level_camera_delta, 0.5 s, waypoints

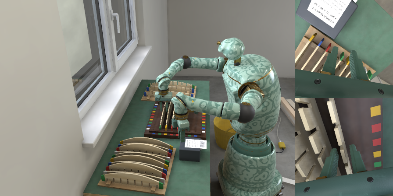R 57 922 1640, 0 100 0, -98 0 19, 25. L 124 836 1182, 1 100 -1, 20 -1 -98, 25. Base. Camera 1001, -3 45 89, 100 6 0

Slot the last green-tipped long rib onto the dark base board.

R500478501500500500500 L500500500 B500500500
